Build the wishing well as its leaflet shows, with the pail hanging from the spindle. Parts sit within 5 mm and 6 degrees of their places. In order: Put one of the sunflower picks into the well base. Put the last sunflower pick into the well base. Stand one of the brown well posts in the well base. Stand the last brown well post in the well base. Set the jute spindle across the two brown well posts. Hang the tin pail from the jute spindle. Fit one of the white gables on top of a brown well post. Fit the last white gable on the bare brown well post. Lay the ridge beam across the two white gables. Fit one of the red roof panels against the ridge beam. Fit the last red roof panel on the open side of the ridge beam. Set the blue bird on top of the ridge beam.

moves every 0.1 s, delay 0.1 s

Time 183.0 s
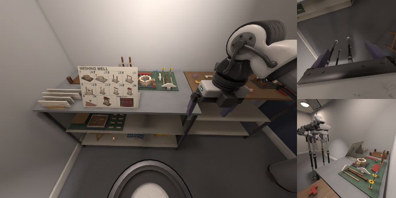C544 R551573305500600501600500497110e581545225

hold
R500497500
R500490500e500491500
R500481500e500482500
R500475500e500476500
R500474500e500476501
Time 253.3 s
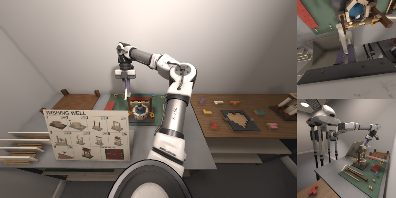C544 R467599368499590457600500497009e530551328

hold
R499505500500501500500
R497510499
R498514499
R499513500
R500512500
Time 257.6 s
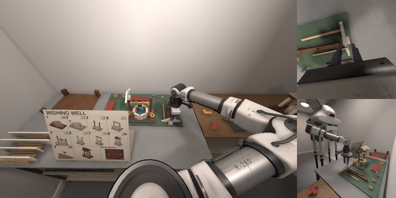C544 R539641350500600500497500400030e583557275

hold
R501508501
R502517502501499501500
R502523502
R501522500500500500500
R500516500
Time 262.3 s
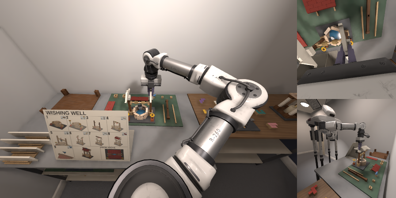C544 R503606368500600500600500497010e566552303

R500504500
hold
hold
R500500500500500500510
hold
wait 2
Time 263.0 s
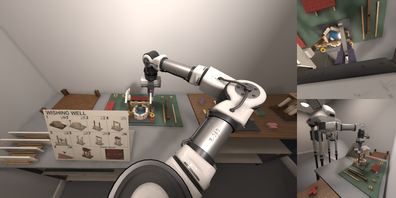C544 R503607368500600500600500497019e566552303

hold
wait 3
R500488500
R500477500
R503472501
R507476503500500500506
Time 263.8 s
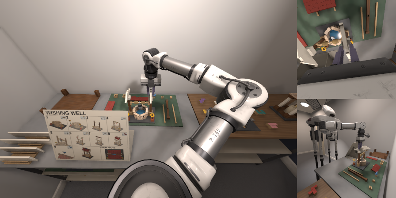C544 R504601368500600500600500497020e565549302

R520485509
R532497516500501500500
R543514521e509510494
R547529523500501500500e510516496
R543542523500502500500
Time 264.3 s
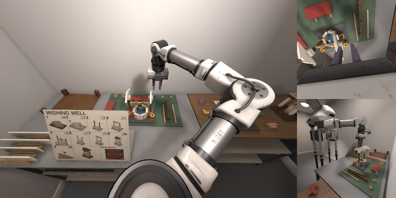C544 R518600375500600499600500496026e568552300

R536551523
R530557521500502500500
R526560520
R521562518
R517561515
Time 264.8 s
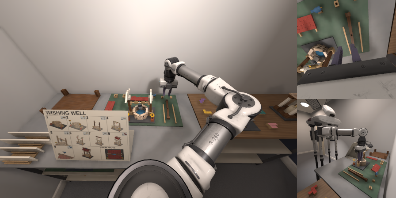C544 R535627386500600499600500493026e570567303

R511553510
R506541505
R501525502
R500514501
R500505500
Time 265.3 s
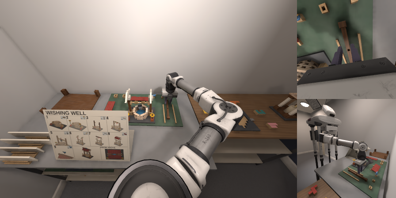C544 R539648389500600499600500493026e569577306

hold
hold
hold
R501507501501501500500
R502514501
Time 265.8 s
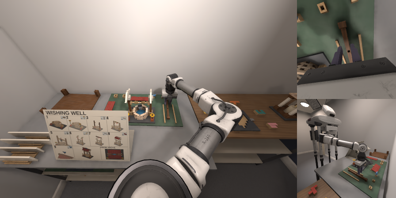C544 R539650389500600500600500493026e570578305

R501518500
R500516500
R500512500
R500507500
R500503500
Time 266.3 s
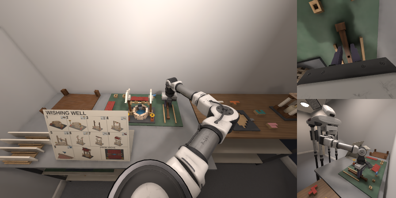C544 R540657390500600500600500492026e569581306

hold
R500500500500500500474
hold
hold
hold
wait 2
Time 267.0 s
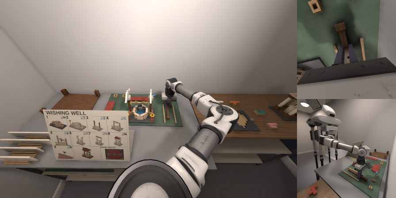C544 R540657390500600500600500492014e569581306

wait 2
R500486499500501500500
R500470498500504500500
R501451494500512500500
R500441489500520500500
R500435483500526500500
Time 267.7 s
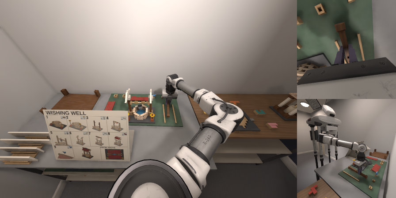C544 R540643388500600500598500481014e572572302

R498435479500529500500
R496437475499531500500
R492439474499532500500
R486441474500533500500
R478445476500534500500
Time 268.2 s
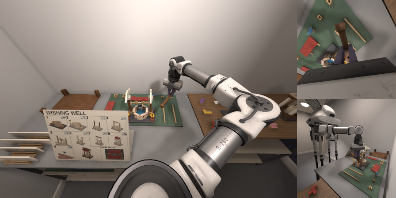C544 R537611376501600501575500434014e574553292

R466454479499533500500e493478497
R455464485499531500500e489484506
R444475492500531500500e484494520
R438483496500531500500e478494527
R436493499500528500500e474495530
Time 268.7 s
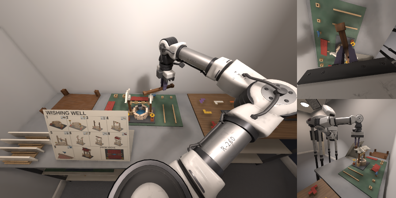C544 R516591368501600500528500404014e567545297

R440499501500524500500e475502531
R456506502500517501500e482508525
R474510502500511501500
R490512501
R496509500501502500500
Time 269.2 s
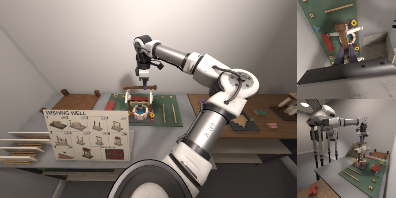C544 R493593369501600499497499400014e559546308

hold
hold
R501500500
hold
R500501500
R499505500499499501500
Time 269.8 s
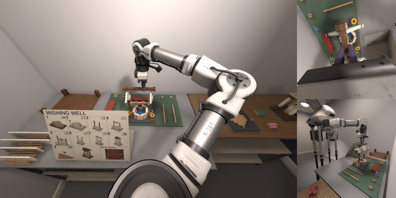C544 R493595369501600500496500400014e559546308

R498509499
R498511499
R499510500
R500508500
R500506500
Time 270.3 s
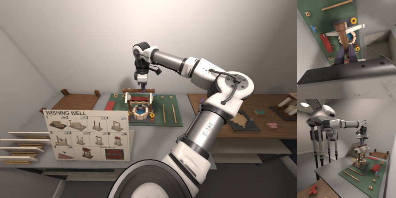C544 R492599369500600499497499400014e560549309

R500504500
hold
R501501500500500500500
hold
R500501500500500500511
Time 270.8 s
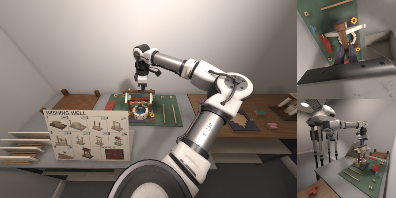C544 R492600369499600500497500400014e560549308

hold
hold
hold
hold
hold
hold
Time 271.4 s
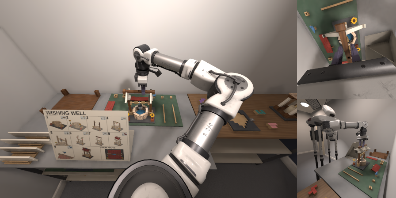C544 R492601369500600500497500400025e560550308

hold
R500490500
R498481501500501500500
R488479502500505500500
R474484504500511500540
R455490507500519500540e468493523
